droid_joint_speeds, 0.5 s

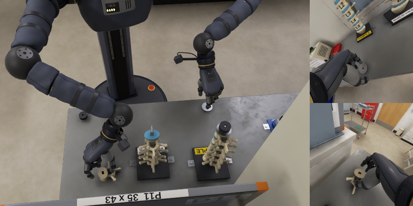R joints 91 24 -114 80 61 -91 159, 640 -222 31, 34 0 -94, 0 -100 0, 33, tips 15 14 124, 15 80 126, 6 43 74, -10 41 63, -22 39 57. L joints 82 60 -102 125 38 -66 80, 489 216 39, 0 0 -100, -100 0 0, 31, tips 15 -15 124, 15 -79 126, 6 -44 74, -10 -40 66, -22 -40 59. Torso joints 675. Base. Camera 1014 -174 926, -53 19 -82, 33 94 1

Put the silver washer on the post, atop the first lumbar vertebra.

[0.08, 0.08, 0.03, 0.12, -0.01, 0.00, -0.09, 0.65, 0.000, 0.000, 0.000, 0.000, 0.000, 0.000, 0.000, 0.000, 0.000, 0.000, 0.000, 0.003, 0.001, 0.000, 0.002, 0.00, 0.00, 0.00, 0.00, 0.00, 0.00, 0.00, 0.67, 0.000, 0.000, 0.000, 0.000, 0.000, 0.000, 0.000, 0.000, 0.000, 0.000, 0.000, 0.000, 0.000, 0.000, 0.000, 0.000, 0.000, 0.000, 0.000]
